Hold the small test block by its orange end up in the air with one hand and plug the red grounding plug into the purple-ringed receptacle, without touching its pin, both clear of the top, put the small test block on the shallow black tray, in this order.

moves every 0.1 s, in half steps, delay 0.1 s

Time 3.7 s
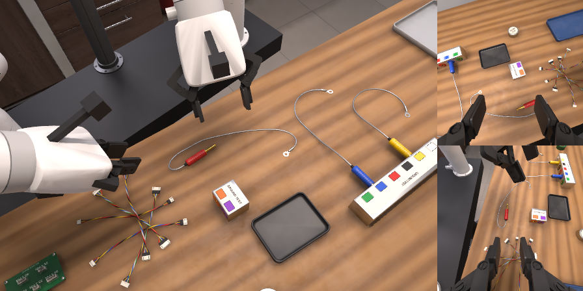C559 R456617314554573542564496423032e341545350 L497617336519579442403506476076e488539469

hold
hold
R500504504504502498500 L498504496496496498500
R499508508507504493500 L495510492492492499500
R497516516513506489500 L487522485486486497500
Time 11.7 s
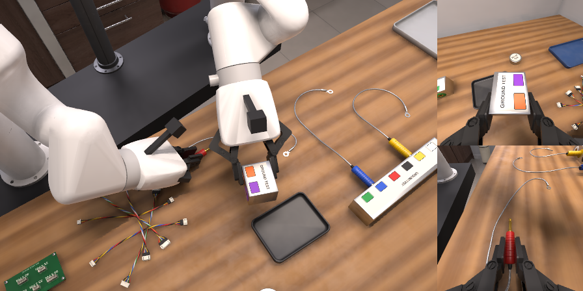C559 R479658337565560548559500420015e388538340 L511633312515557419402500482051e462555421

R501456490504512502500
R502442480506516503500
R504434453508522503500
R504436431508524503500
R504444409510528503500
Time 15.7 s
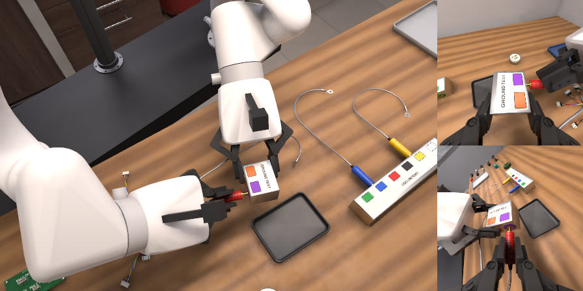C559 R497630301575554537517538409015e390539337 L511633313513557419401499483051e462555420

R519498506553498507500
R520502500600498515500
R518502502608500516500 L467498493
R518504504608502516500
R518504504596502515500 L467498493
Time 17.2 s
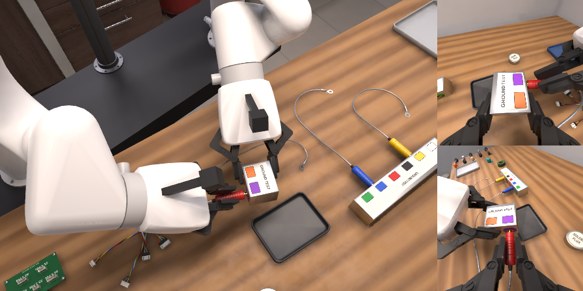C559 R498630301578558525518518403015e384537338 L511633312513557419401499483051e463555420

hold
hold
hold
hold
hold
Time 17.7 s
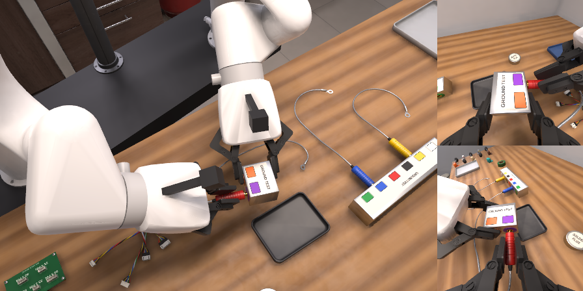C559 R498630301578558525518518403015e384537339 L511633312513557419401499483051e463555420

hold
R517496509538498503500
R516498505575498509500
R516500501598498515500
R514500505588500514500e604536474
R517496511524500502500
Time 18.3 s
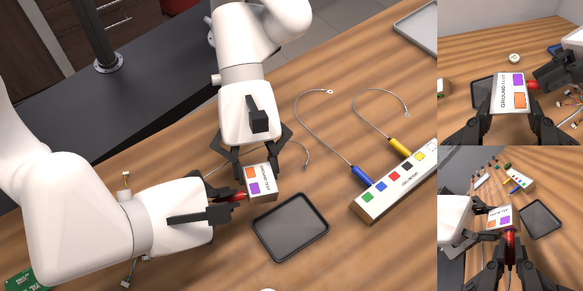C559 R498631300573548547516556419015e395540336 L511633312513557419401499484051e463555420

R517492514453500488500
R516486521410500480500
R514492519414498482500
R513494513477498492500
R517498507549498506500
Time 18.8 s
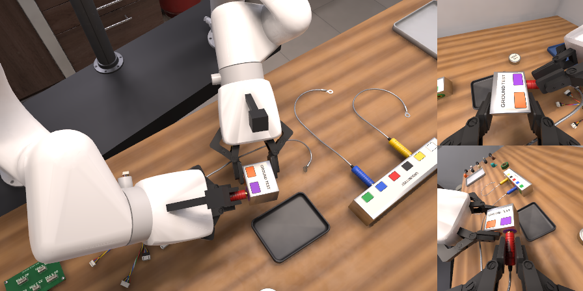C559 R499630301576556532517530406015e387538338 L511632313513557419401499483051e463555420

R518502500589498512500
R516500505585500512500
R517496511524500502500
R517490514453500488500
R516486521410500480500
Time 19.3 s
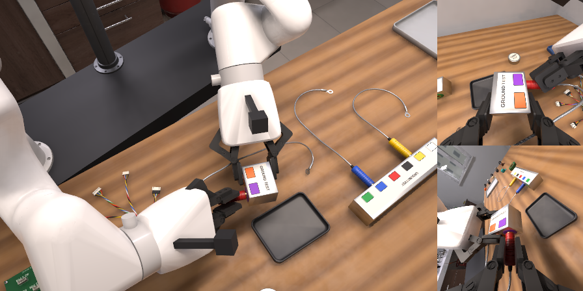C559 R499631300572542555514569429015e401542334 L511633312513557419401499484051e463555420

R514492519408498480500
R507494515437498488500 L475500494500508500500
R505496508 L486498497500502500500
R502500502494500499500 L498500498500500498500
R498502500498500500500 L506498499500498498500
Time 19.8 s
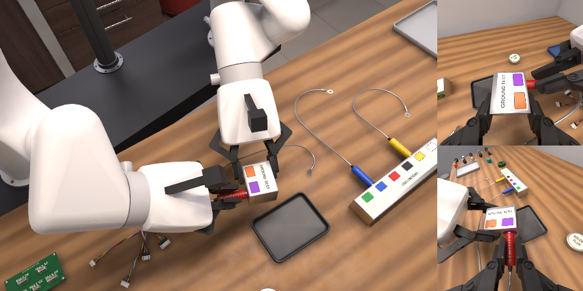C559 R499630301578558525518518403015e384537338 L511633312514556419401499483051e462555420

L510498501500496498500
R496502498 L510498501
R498502500 L506498499500498500500
R498502500 L502498500500500500500
L500498500
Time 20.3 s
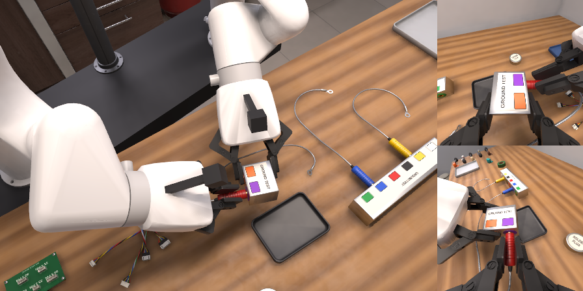C559 R499630302578558525518517403015e384537339 L511633312515557419402500482051e462555421

R500500502
hold
hold
hold
R500500500500500500513
hold
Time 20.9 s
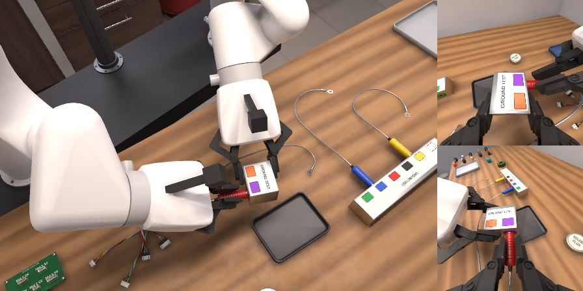C559 R499630302578558525518517403015e384537339 L511633312515557419402500482051e462555421

hold
hold
R498500500
R492494497
R482486496
R465470487
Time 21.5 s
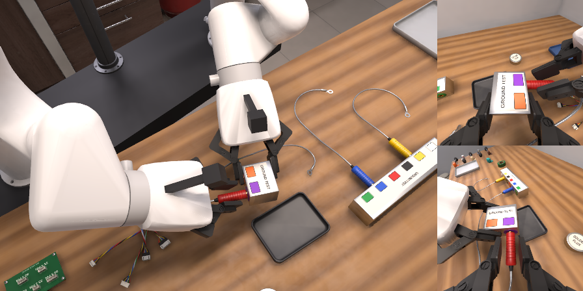C559 R499630302578558525518517403028e384537339 L511633312515557419402500482051e462555421

R450458484
R442442479 L498498500
R442440481
R453450486e426510501
R469466491e450508501
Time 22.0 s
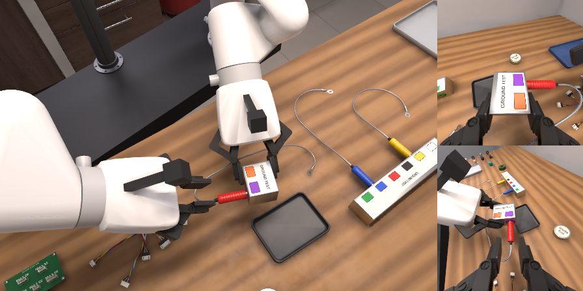C559 R487619298578558524518517403028e365537338 L511633312515557419402500482051e462555421

R486484497
L502498500
hold
R500500500
hold
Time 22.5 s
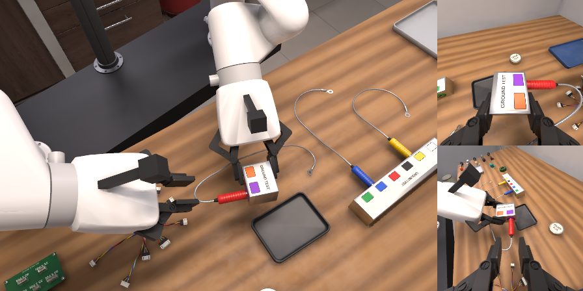C559 R483614296578558525518517403028e358538338 L511633312515557419402500482051e462555421

L502500498500498500500
L510504495500494500500
L521512488500488500500
L537520483500480500500
L546526476498474500500
L554532473498468500500
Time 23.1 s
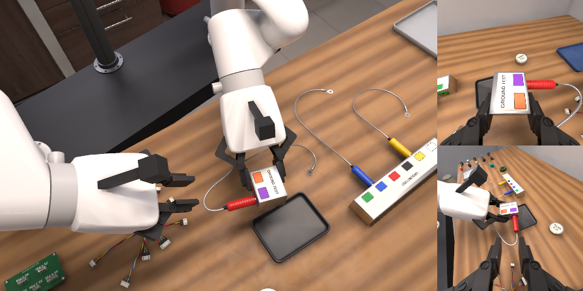C559 R483614296578558525518517403028e358539338 L515635310521557421403500474051e462557418

L554538473500468498500
L546542476500474498500
L533548483500480498500
L521554490500488500500
L510552495500494500500e479556470
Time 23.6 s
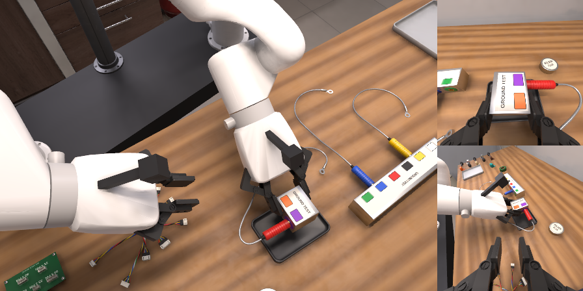C559 R483614296578558525518517403028e358539338 L527645304540557428412500452051e459566409

L506548499e480552474
L500536502e484540481
L500524500e493524489
L500512500
L500506500
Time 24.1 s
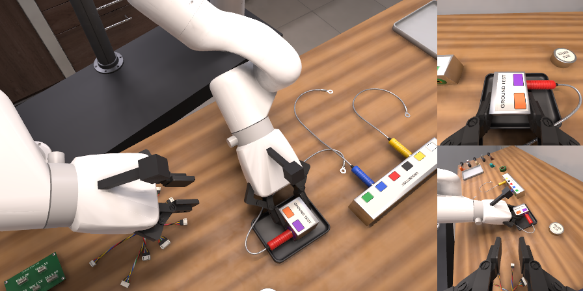C559 R483614296578558525518517403028e358538338 L529656303541558430414500450051e455577403

L500506502
hold
hold
L500498500500500500500
hold
hold
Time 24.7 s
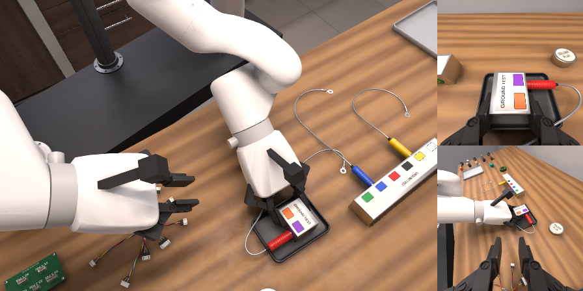C559 R483614296578558525518517403028e358538338 L529656303541558429414500450051e455577403

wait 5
L500500500500500500515
hold
hold
hold
hold
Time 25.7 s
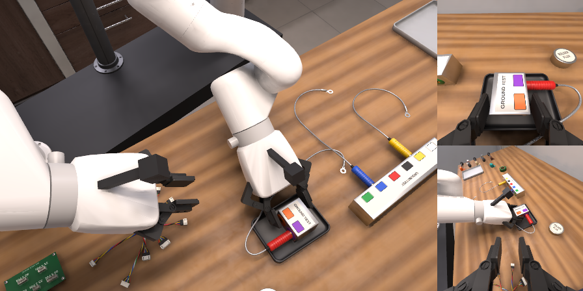C559 R483614296578558525518517403028e358538338 L529656303541557429414500450066e455577403

L498496504
L495486511500500498500
L491464517
L486444521
L484420526
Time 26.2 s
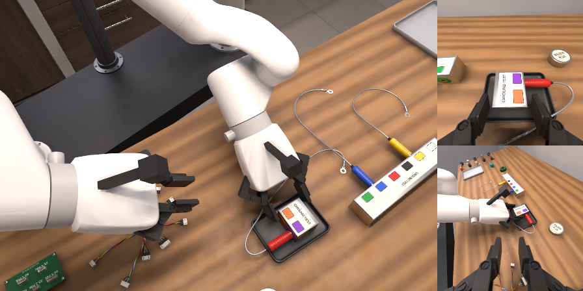C559 R483614296578558525518517403028e358538338 L527652305541557429414500450066e454575406

L479410532
L481404534
L483414534
L486432525
L491458517
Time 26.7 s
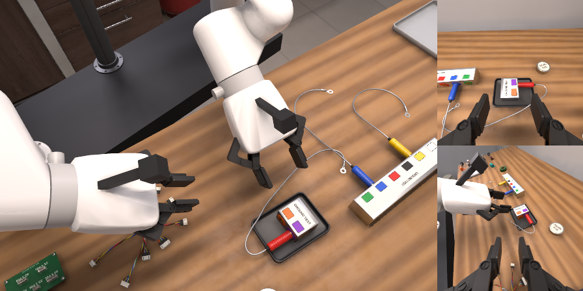C559 R483614296578558525518517403028e359538338 L522630313541557429413500450066e458556425

L495480507
hold
hold
hold
hold
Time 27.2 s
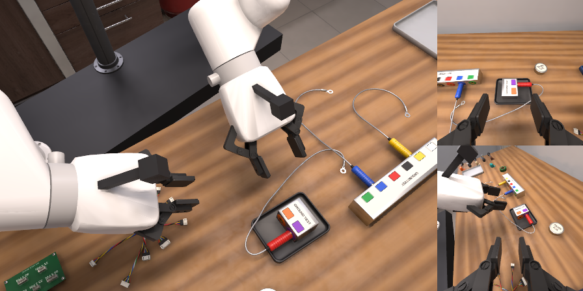C559 R483614296578558525518517403028e358538338 L522626314541557429414500450066e461551432

hold
hold
hold
hold
hold
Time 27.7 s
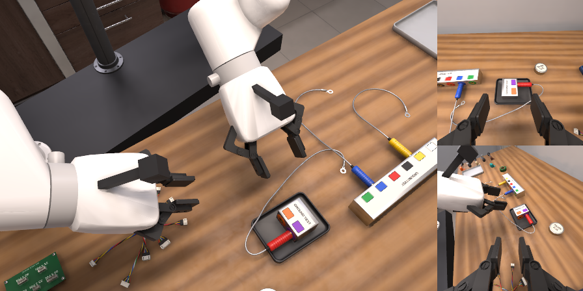C559 R483614296578558525518517403028e358538338 L522626314541557429414500450066e461551432

done
